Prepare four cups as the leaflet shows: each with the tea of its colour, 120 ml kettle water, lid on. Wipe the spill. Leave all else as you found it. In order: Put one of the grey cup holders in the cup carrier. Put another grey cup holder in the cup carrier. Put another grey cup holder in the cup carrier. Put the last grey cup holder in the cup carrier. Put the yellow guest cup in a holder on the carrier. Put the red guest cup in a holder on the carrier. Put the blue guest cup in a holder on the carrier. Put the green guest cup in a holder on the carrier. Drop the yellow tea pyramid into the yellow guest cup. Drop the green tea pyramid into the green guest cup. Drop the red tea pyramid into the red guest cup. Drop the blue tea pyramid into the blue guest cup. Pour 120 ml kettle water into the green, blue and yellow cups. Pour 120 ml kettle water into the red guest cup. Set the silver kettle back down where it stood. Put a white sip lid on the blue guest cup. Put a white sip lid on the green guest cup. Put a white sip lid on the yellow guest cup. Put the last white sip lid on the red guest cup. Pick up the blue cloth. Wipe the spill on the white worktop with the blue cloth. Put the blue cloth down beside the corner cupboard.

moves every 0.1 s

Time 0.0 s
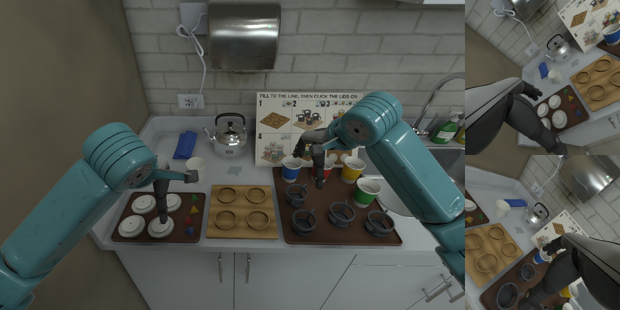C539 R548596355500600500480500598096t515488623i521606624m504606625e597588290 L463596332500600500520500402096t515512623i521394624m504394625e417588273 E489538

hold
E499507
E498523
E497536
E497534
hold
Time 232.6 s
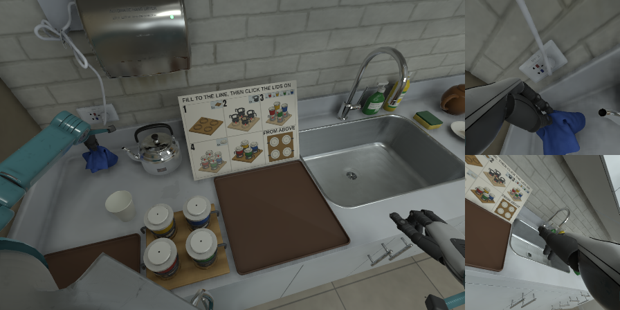C547 R594620293506597525521474594000t565595580i523580605m504584611e629563200 L381638387490599513559516421000t514464624i524451625m502451625e396585289 E525547

L489537503
L489536503501500500500
L489533503
L490529502
L491524502
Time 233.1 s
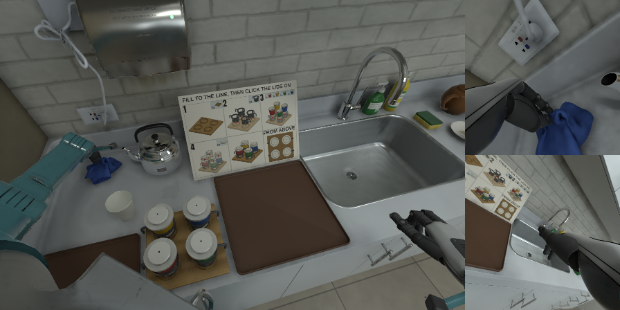C547 R594620293506597525521474594000t565595580i523580605m504584611e629563200 L375658389490599513559517421000t514464624i524451625m502451625e405589295 E525547

L492519502t504473489m503511494
L495511501t503483493i498504498m503504497
L498505500t502502499i501486502m503490500
Lt501516500i501478500m503478501
Lt500519500i501478499m502479500
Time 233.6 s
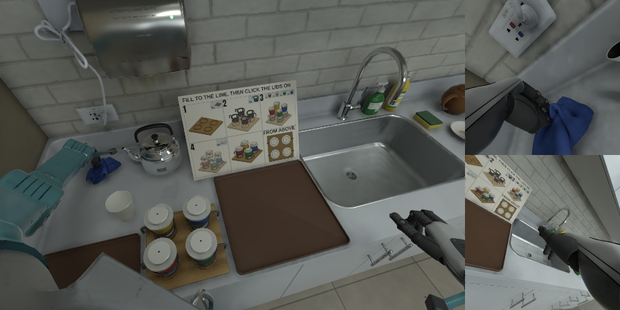C547 R593620293506597525521474594000t565595580i523580605m504584611e629563201 L372663389490599514559517421009t515465623i525440626m505441625e409588301 E525547

Lt500520501i499485499m502483500
Lt500517501m501493500
Lt500514500
Lt500512500
hold
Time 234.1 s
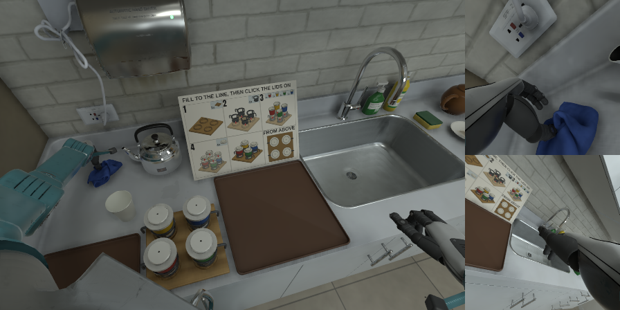C547 R593620293506597525521474594000t565595580i523580605m504584611e629563201 L372662390490599514559517421042t515482623i524426625m506425625e409588301 E525547

Lt500507501
Lt500505501
Lt501503502
hold
Lt501502501
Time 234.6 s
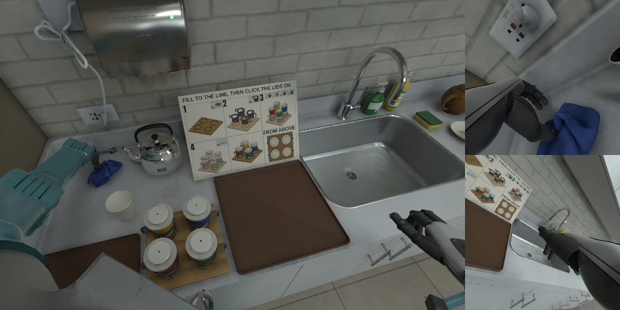C547 R593620293506597525521474594000t565595580i523580605m504584611e629563201 L372662390490599514559517421044t515484624i524426625m506425625e409588301 E525547

hold
L501497499t500501501
L502483498
L506468497500501500500t500501501
L513456494500503500500t500499500e466489474
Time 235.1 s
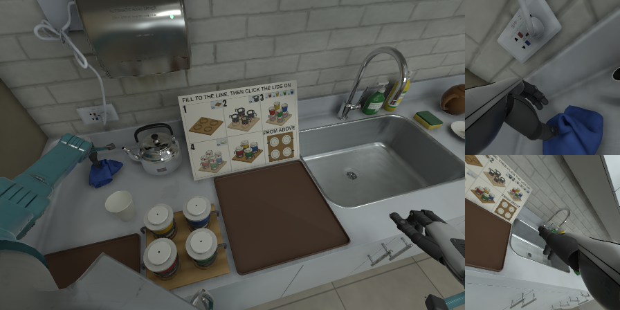C547 R594620293506597525521474594000t565595580i523580605m504584611e629563200 L373658389490599513559517421044t515485625i524426625m506425625e404588295 E525547

L523453490499504499500t500497499
L535457485498506499500t500496499
L544465481498508498500
L551473478497509498500
L555478476497510498500t500505500i500494500m500494500
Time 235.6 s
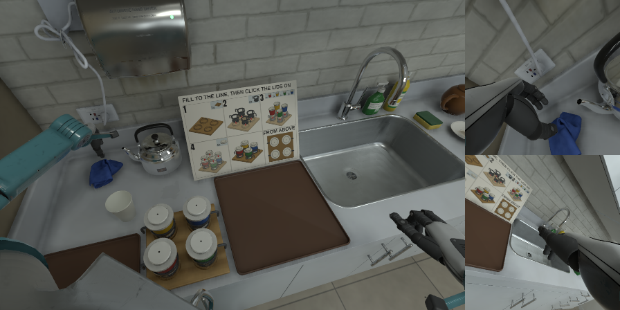C547 R594620293506597525521474594000t565595580i523580605m504584611e629563200 L389637382492599513551515415041t515481625i524426625m506425625e390582283 E525547

L558482475496510498500t500511500i500489500m500489500
L558483475496510498500t500514500i500486500m500486500e496497496
L558484475496510498500e498498500
L558484475496511499500e502500504
L559483475496511499500m500499500e506503508
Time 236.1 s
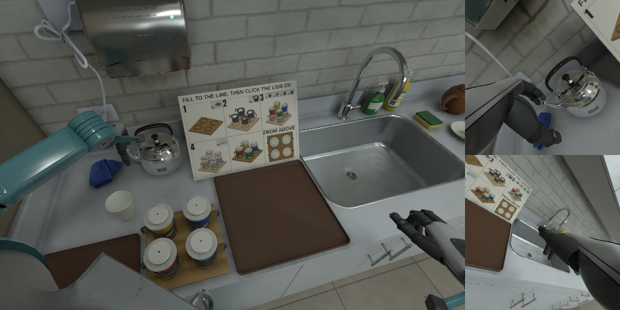C547 R594619293506597525521474594000t565595580i523580605m504584611e629563200 L422626368497600508534508406069t515495625i524411626m506411625e389582281 E525547

L559483475496510498500e509505511
L558484475496510498500
L557484475496510499500
L556484476496510499500
L549485480497509499500
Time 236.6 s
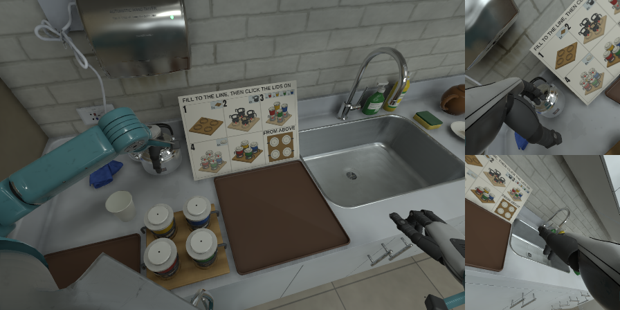C547 R594620293506597525521474594000t565595580i523580605m504584611e629563200 L449619356499600503518503402070t515496625i524411625m506411625e397587288 E525547

L537489484498507499500
L523493490498504500500
L510497496499502500500
hold
hold
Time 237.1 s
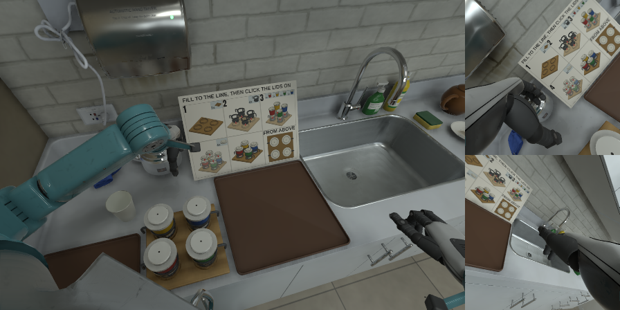C547 R593620293506597525521474594000t565595580i523580605m504584611e629563200 L463615350500600500509500400070t515496625i524411625m506411625e404590293 E525547

hold
hold
hold
hold
hold
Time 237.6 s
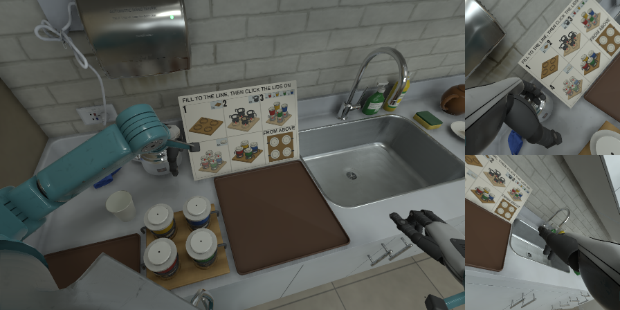C547 R594620293506597525521474594000t565595580i523580605m504584611e629563200 L463615350500600500509500400070t515496625i524411625m506411625e404590293 E525547

hold
hold
hold
hold
hold
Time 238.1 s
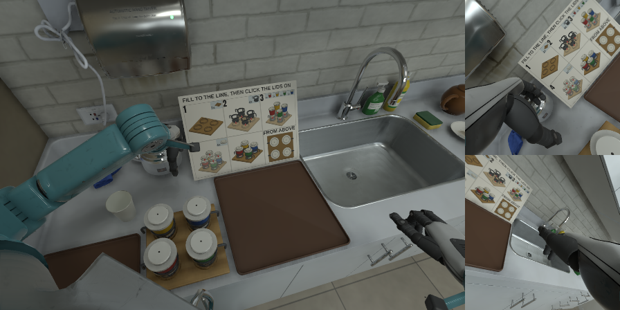C547 R594620293506597525521474594000t565595580i523580605m504584611e629563200 L463615350500600500509500400070t515496625i524411625m506411625e404590293 E525547

hold
hold
hold
hold
hold
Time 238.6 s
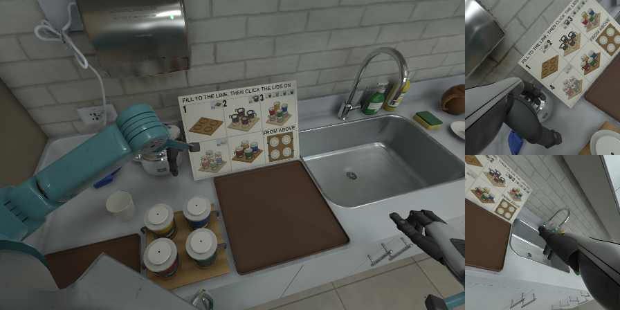C547 R594620293506597525521474594000t565595580i523580605m504584611e629563200 L463615350500600500509500400070t515496625i524411625m506411625e404590293 E525547

done
